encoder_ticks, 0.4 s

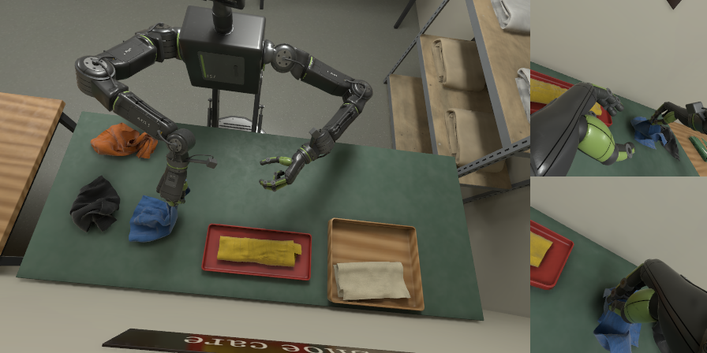R joints 114 20 -112 91 68 -73 90, 590 -71 157, 12 -4 -99, 97 -23 12, 0, tips 16 42 125, 24 48 125, 6 49 126, -10 43 56, -22 42 51. L joints 44 76 -40 115 116 -24 48, 486 195 230, 8 -97 -25, -100 -8 0, 52, tips 15 -13 124, 23 -80 125, 6 -80 125, -10 -41 66, -21 -39 59. Torso joints 378. Base. Camera 780 164 1005, -34 4 -94, -9 99 8
3351,2271,775,3087,2819,1218,3072,0,16,42,125,24,48,125,6,49,126,-10,43,56,-22,42,51,2549,2910,1598,3360,3364,1771,2594,52,15,-13,124,23,-80,125,6,-80,125,-10,-41,66,-21,-39,59,378,0,0,2048

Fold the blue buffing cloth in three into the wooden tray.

3421,2298,804,3107,2865,1221,2994,0,21,82,101,17,30,115,3,29,112,-10,43,56,-21,42,51,2548,2909,1598,3360,3364,1772,2594,52,15,-13,124,23,-80,125,6,-80,125,-10,-41,66,-22,-40,59,378,0,0,2048
